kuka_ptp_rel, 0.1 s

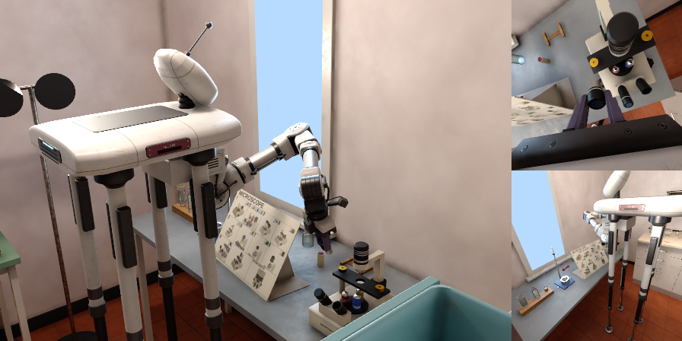R joints 13 113 87 121 78 96 -121, 404 -374 281, 31 8 -95, -19 -97 -14, 29. Torso joints 673. Base. Camera -629 -1374 1026, 58 75 -33, 78 -62 -3

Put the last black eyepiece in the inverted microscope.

PTP_REL {A1 4.52, A2 -0.91, A3 2.36, A4 -2.67, A5 0.98, A6 -0.47, A7 -1.35}
GRIP(22.9)
